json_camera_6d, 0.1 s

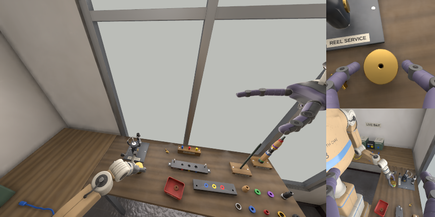R 246 -2 277, -95 27 15, -3 -57 82, 126, tips 0 -74 146, 0 74 147. L -158 370 686, 14 43 89, 96 16 -23, 68, tips 0 42 146, 0 -42 147. Base. Camera 740, 0 -81 -58
{"right": {"position": [0.246, -0.002, 0.277], "rotation": [-0.308, -0.776, -0.550, -0.028, -0.571, 0.821], "gripper": 0.126, "thumb": [0.000, -0.074, 0.146], "index": [0.000, 0.074, 0.147]}, "left": {"position": [-0.158, 0.370, 0.686], "rotation": [0.240, -0.891, 0.386, 0.960, 0.159, -0.229], "gripper": 0.068, "thumb": [0.000, 0.042, 0.146], "index": [0.000, -0.042, 0.147]}, "base": [0.000, 0.000, 0.000]}

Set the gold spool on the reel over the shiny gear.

{"right": {"position": [0.246, -0.002, 0.277], "rotation": [-0.308, -0.776, -0.550, -0.028, -0.571, 0.821], "gripper": 0.126, "thumb": [0.000, -0.074, 0.146], "index": [0.000, 0.074, 0.147]}, "left": {"position": [-0.157, 0.370, 0.686], "rotation": [0.238, -0.891, 0.385, 0.961, 0.158, -0.228], "gripper": 0.067, "thumb": [0.000, 0.042, 0.147], "index": [0.000, -0.042, 0.147]}, "base": [0.000, 0.000, 0.000]}
